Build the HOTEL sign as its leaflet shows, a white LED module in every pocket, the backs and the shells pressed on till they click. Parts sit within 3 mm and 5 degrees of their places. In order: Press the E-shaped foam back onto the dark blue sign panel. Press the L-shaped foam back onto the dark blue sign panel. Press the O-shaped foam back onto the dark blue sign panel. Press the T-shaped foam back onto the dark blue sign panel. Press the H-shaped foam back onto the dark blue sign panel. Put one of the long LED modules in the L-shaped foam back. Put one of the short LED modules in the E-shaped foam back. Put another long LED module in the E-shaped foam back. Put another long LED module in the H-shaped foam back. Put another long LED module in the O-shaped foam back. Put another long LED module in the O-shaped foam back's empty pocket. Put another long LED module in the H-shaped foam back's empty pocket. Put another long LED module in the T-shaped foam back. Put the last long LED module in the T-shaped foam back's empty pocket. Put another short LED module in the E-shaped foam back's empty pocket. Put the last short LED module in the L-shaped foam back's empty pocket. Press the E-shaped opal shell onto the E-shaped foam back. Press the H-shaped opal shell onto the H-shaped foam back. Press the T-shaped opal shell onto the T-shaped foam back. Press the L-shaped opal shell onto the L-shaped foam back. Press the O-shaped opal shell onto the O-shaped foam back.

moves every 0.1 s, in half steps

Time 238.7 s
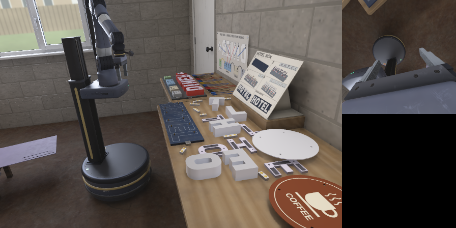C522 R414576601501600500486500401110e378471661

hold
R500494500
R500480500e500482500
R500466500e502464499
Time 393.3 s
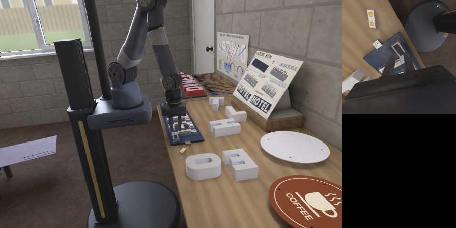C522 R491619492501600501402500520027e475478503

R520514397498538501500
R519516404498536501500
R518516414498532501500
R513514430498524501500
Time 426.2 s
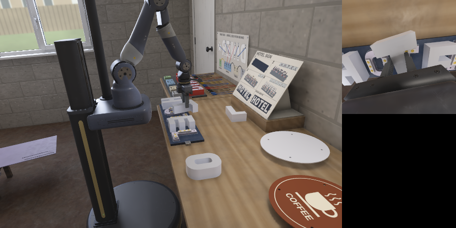C522 R504613555500600500527500404031e477476546

R453508462500526500500
R467510472500518500500
R480510483500510500500
R492508493
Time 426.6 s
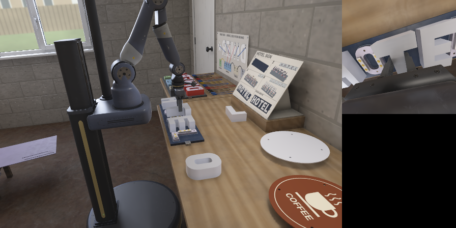C522 R497616549501600501513501401031e477476543

R499506498
hold
hold
R499500498
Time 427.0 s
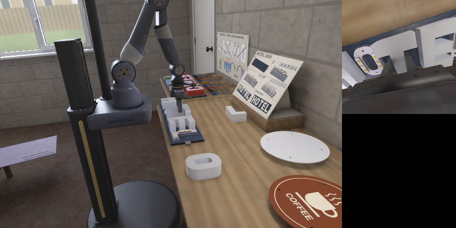C522 R497617549501600500513500401031e478476544

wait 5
R500500500
hold
hold
hold
R498500501
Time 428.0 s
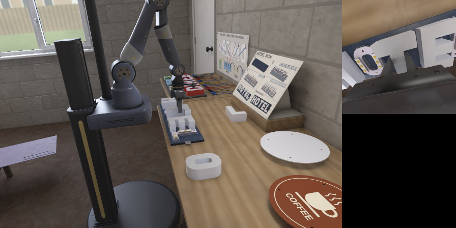C522 R497617549500600500513500401031e479477544

R496504502
R496512500
R497518499
R499520498
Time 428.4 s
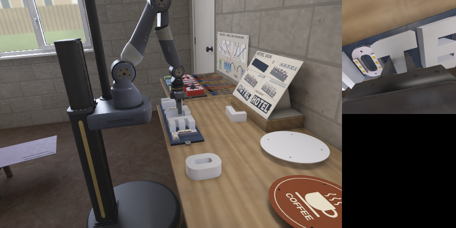C522 R496619549500600500513500401031e481479545

R499518498
R499516498
R500516500
R500516500
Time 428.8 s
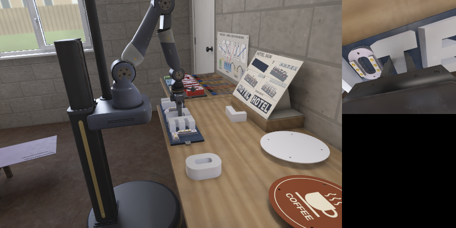C522 R496622549500600500513500401031e485481546

R500520500
hold
hold
R498508501
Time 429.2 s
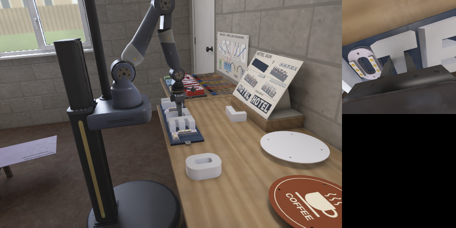C522 R496623549500600500513500401031e485481546

R498498501
R498496501
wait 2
R499498498
hold
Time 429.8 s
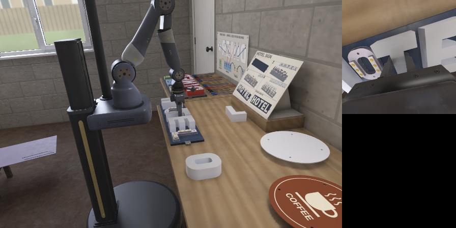C522 R496623549500600500513500401031e485481546

hold
hold
R498500501500500500510
R498500501500500500509
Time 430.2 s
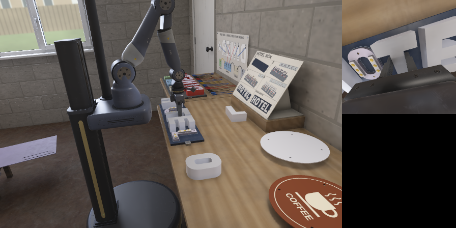C522 R496623549500600500513500401038e485481546

hold
R499498498
R499492498
R500474500
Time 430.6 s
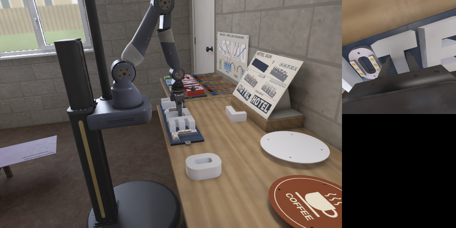C522 R496621549500600500513500401040e484481546

R503458501
R509446500500496500500
R523444501500488500500
R542454503500476500500
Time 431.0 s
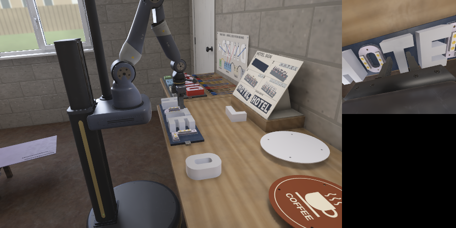C522 R500610550500600500519500402040e474473542

R560468502500464500500
R580486501500454500500
R595502500500446500500
R601512499500442500500
